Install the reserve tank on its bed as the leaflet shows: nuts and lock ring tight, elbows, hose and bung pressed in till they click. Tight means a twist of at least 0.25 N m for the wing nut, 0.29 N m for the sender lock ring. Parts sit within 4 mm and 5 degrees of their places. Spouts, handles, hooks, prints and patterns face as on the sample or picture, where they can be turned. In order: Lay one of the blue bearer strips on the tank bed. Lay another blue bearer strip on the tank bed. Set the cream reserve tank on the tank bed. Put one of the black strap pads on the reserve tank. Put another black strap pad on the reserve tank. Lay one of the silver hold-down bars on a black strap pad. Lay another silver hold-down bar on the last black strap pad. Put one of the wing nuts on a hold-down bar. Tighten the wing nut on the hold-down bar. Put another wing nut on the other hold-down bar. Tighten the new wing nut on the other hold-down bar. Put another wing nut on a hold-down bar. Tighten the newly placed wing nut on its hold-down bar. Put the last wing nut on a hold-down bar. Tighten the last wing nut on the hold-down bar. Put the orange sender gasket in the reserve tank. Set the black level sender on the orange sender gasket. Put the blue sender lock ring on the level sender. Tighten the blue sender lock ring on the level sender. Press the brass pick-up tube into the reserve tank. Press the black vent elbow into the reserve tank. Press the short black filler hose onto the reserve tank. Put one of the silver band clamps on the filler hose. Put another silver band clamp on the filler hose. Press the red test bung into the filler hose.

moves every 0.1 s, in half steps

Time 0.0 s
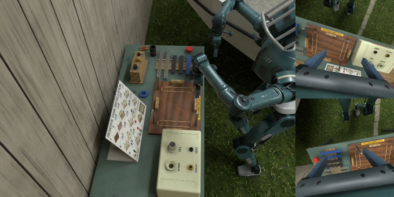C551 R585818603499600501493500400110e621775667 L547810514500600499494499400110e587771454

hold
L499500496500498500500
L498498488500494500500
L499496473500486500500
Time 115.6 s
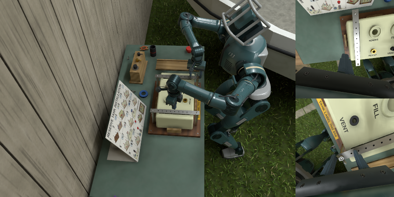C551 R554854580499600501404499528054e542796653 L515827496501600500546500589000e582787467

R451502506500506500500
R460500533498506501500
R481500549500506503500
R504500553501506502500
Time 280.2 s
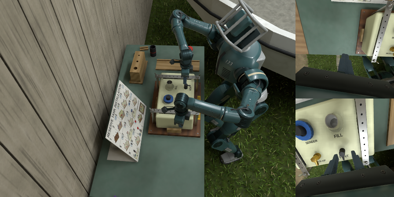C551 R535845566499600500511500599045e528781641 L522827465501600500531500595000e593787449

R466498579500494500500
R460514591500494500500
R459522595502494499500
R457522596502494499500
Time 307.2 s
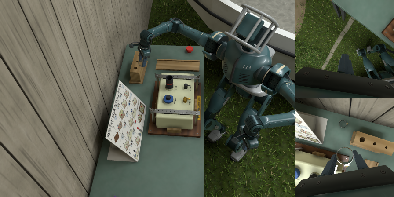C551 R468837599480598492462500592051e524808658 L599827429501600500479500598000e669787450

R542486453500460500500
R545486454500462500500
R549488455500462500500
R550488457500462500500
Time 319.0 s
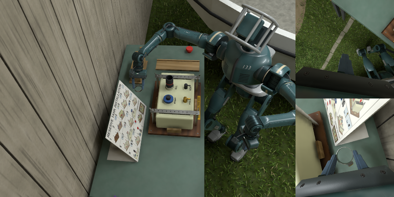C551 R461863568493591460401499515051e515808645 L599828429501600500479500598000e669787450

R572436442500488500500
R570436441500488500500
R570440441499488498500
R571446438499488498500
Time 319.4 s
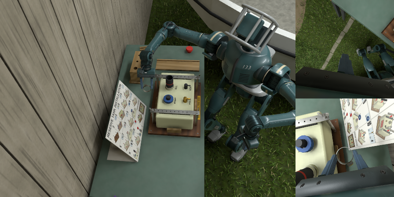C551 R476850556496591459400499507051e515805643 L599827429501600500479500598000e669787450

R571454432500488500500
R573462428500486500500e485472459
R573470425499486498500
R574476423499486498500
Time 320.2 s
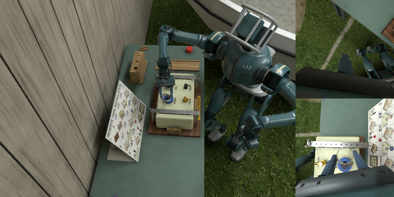C551 R506837523504591460401499487051e508794620 L599828429501600500479500598000e669787450

R563476413499488498500e499472413
R561478413499486498500e504476412
R558478409500486500500
R556478411498488501500
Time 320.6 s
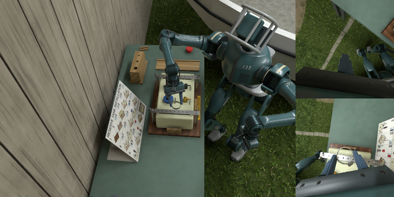C551 R520832504509592461403499477051e509789600 L599827429501600500479500598000e669787450

R550480419498488501500
R540484429499488498500
R528488449499492498500
R518492468
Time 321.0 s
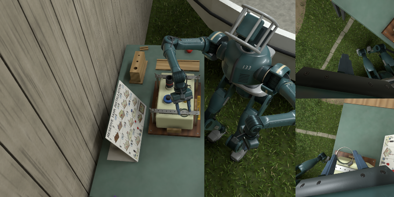C551 R529829489512592462405500469051e513787584 L599827429501600500479500598000e669787450

R507494487
R502498496
hold
hold
B500501497
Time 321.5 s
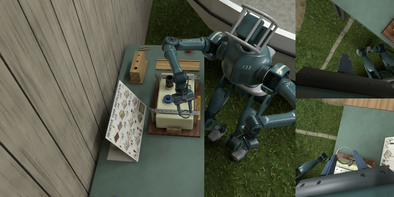C551 R530828487512591461405499470051e514787583 L599827429501600500479500598000e669787450

B500502490
B499505480
B499508469
B499510458
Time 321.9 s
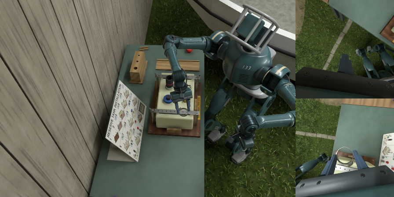C551 R527828492510591460403499475051e516787588 L593827430501600500484500599000e663787447

B499512449
B498514441
B498516434
B498518428
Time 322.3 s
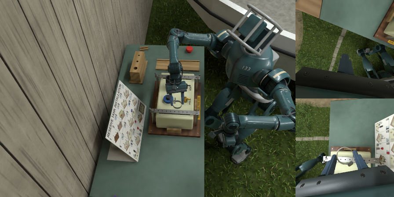C551 R518828507503591459400499492051e524787603 L573827434501600500501500600000e646787440

B498519424
B498519422
B498519420
B499520420
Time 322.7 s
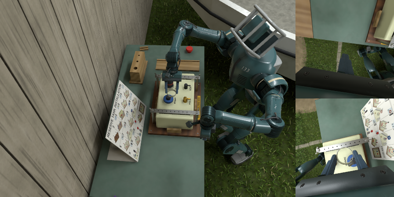C551 R512828529493591460401499515051e540787622 L548827446501600500524500597000e620787434

B499520421
B498518425
B498517429
B498515436
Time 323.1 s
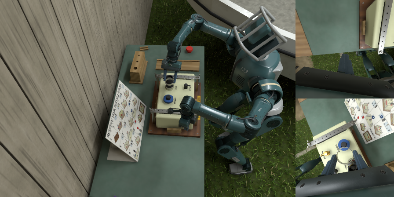C551 R511828552484591462407499537051e559787635 L527827463501600500546500589000e594787435

B499514442
B499512451
B499510460
B499507471
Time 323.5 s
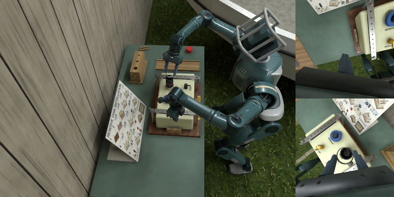C551 R512828567479591465414499551051e573787642 L515827476501600500559500581000e578787438

B499504481
hold
hold
hold
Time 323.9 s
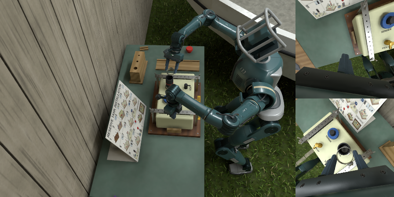C551 R513828570478591466416499554051e576787643 L513827479501600500561500579000e574787440

hold
hold
R499500493500498500500
R499502486
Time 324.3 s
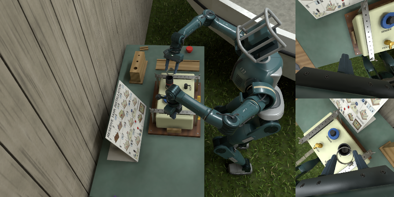C551 R513828569478591466415499553051e576787643 L513827479501600500561500579000e574787439

R500502487500498500500
hold
hold
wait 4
R497504497497500503500
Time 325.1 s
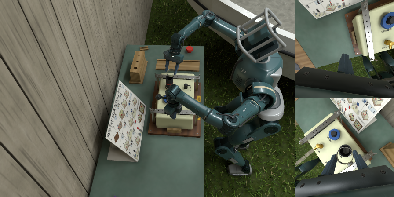C551 R513828568478591465415499552051e575787642 L513827479501600500561500579000e574787439

R495508494494502505500
R492512491488502507500
R491516489485502510500
R494518492488500507500
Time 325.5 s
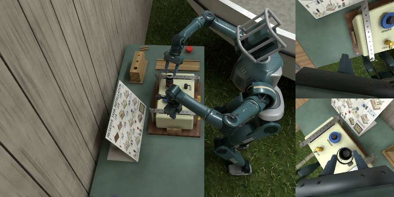C551 R512831566473587459415499553051e576790645 L513827479501600500561500579000e574787439

R497516497
R499512498
R500508500
R499504498
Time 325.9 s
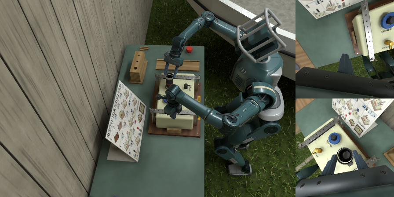C551 R511834565472586457415499553051e576792646 L513827479501600500561500579000e574787439

R497504497502502499500
R496506495509502495500
R497510497515500490500
R502516499515500490500
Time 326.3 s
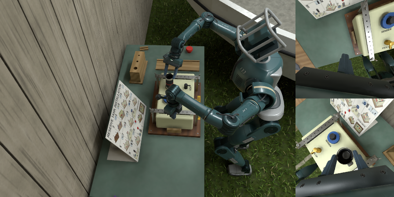C551 R511835565475589462416499554051e574791642 L513827479501600500561500579000e574787439

R501522502511500494500
R500532503
R500542500
R500548500
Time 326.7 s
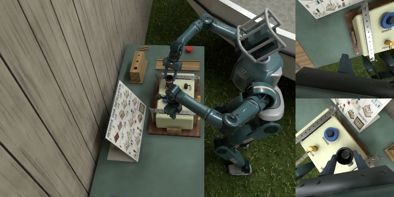C551 R511842565478591466416499554051e572792640 L513827479501600500561500579000e574787439

R500548500
R500542500
R500534500
R500520500
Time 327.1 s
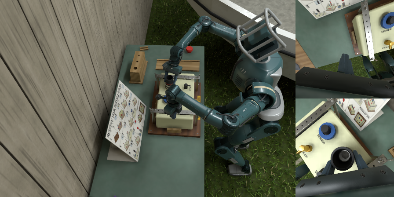C551 R511851565478591466416499554051e572797640 L513827479501600500561500579000e574787439

R500512500
hold
hold
hold
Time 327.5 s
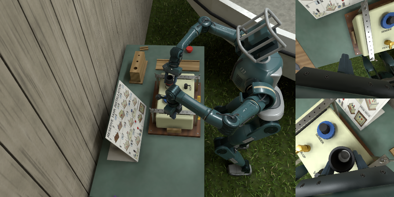C551 R511852565478591466416499554051e571797640 L513827479501600500561500579000e574787439

R500498500500500500510
hold
R500500500
hold
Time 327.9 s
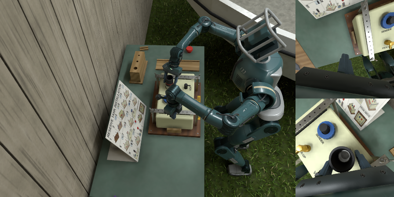C551 R511852565478591466416499554061e571797640 L513827479501600500561500579000e574787439

R500494500
R502482499
R500462500
R500442500
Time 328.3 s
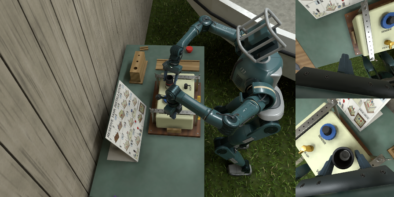C551 R511847565478591466416499554061e572796640 L513827479501600500561500579000e574787439

R501424502e509460495
R501410502
R504416512
R510440528502500499500
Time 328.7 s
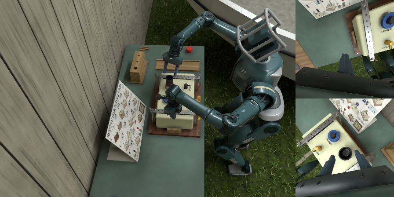C551 R512829567478591466416499554061e574788640 L513827479501600500561500579000e574787439

R516472549505502496515
R523504566506502495500
R530528581506502495500
R532540590506500495500
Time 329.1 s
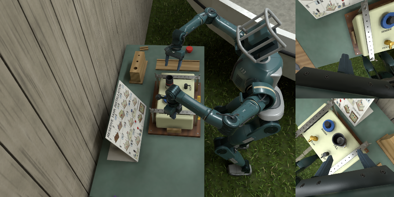C551 R517831582480593470416499555076e580787649 L513827479501600500561500579000e574787439

R533544592509500495500
R533544592509502495500e545514556
R533544592508502494500
R533542592508502494500
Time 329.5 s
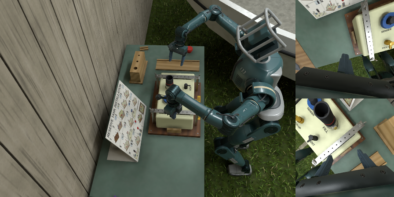C551 R524840602483596476417499555076e589791662 L513827479501600500561500579000e574787439

R533544592508502494500
R533544592509502495500
R534544593509502495500
R533542592508502494500
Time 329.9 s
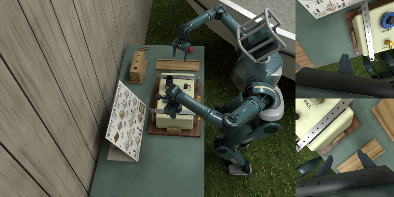C551 R531850621486597482418499557076e600797671 L513827479501600500561500579000e574787439

R533542592508502494500e551518531
R533544592508502494500e551518528
R533544592508502494500e551518525
R533544592508502494500
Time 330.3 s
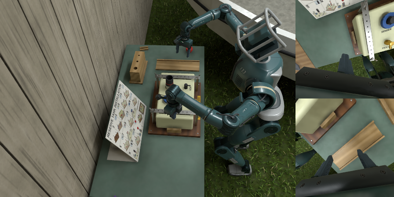C551 R538859641491599487418500558076e611801677 L513828479501600500561500579000e574787439

R533542592509502495500
R534542590509502495500
R534542593506502495500
R533544592506502495500
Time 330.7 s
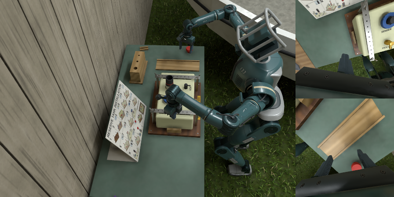C551 R546868661494600492419500559076e621806681 L513827479501600500561500579000e574787439

R533544592508502494500
R533544592509502495500
R532540587509502495500
R529534577508502494500
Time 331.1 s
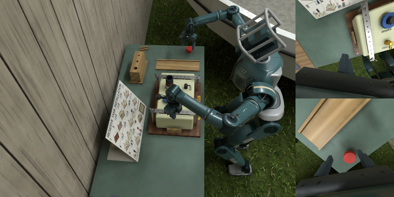C551 R553877680498600498420499560076e627809683 L513827479501600500561500579000e574787439

R522526559506500495500
R514518540
R508510522
hold
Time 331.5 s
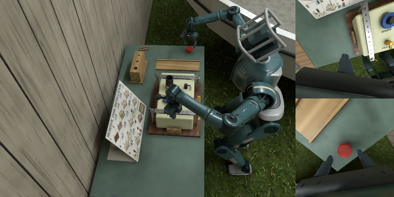C551 R555881688499600500420500560076e629811683 L513827479501600500561500579000e574787439

hold
R500500500
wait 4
R499506498
R499514498e495494497
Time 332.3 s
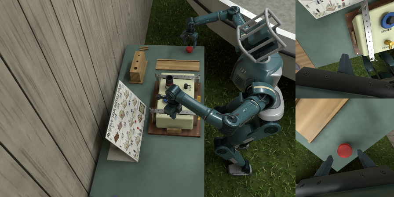C551 R555882687500600500420500560076e629811683 L513827479501600500561500579000e574787439

R500526500
R500532500
R500536500
R500530500
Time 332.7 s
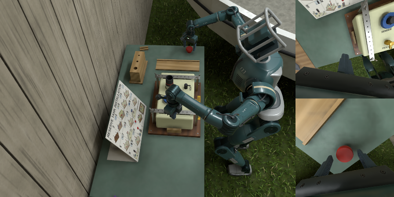C551 R555888688499600500420499560076e627811683 L513827479501600500561500579000e574787439

R500520500
R500510500
R500504500
hold
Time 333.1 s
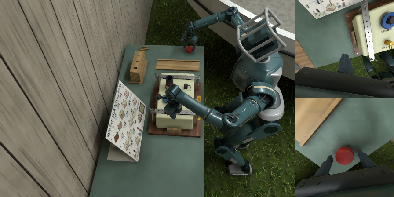C551 R555890687499600500420499560076e626811682 L513827479501600500561500579000e574787439

R500500500500502500460
R500500500500502500460
R500500500500500500460
R500500500500500500460
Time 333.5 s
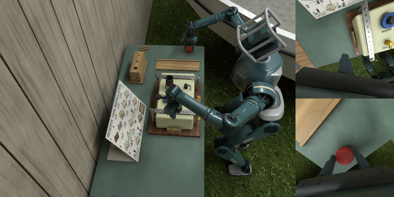C551 R555891688499600500420499560054e626811682 L513827479501600500561500579000e574787439

R500500500500500500460
R500500500500500500490
R500500500500500500490
R500500500500500500490
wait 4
R499490496
R496480488
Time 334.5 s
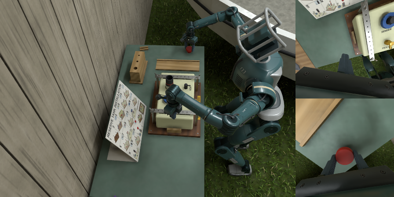C551 R555890687500600500420499561052e626811682 L513827479501600500561500579000e574787439

R490466472
R483456457
R477448436
R472446420
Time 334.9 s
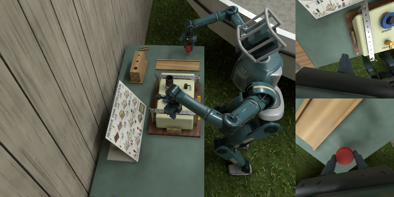C551 R552881678499600500420499561052e625810682 L513827479501600500561500579000e574787439

R468446413
R468448413e460474489
R468448413
R468446413
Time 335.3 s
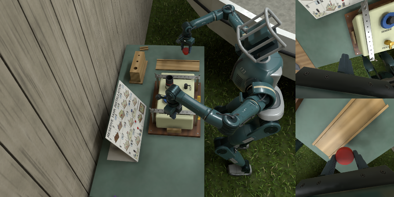C551 R545870660499600501420499561052e617805680 L513827479501600500561500579000e574787439

R468446410
R467448411
R467448411
R468448413e443466464
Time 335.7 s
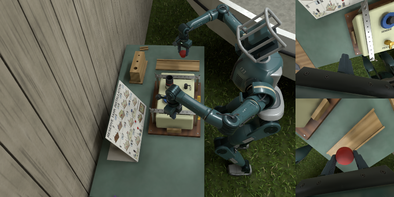C551 R538858640499600501420499561052e605800675 L513827479501600500561500579000e574787439

R468448413e443462458
R470446411
R468446410
R468448413
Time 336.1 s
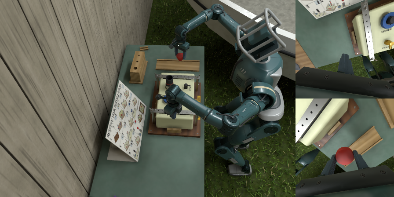C551 R532847621499600501420499561052e593792665 L513827479501600500561500579000e574787440

R468448413
R468448413
R467448411
R468448413e457466424
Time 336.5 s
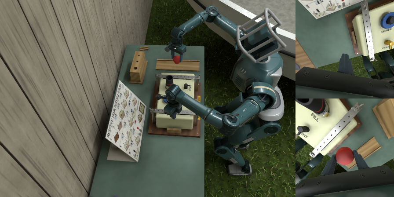C551 R525835603500600501420499561052e582787651 L513827479501600500561500579000e574787440

R468448413
R470452411
R467464408
R467476408
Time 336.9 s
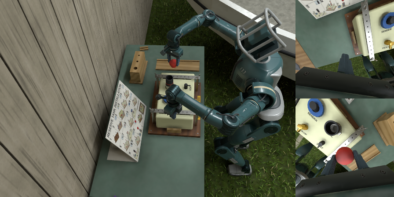C551 R519826586500600501420499561052e573781633 L513827479501600500561500579000e574787439

R469492414
R473504429
R481508448
R488506466
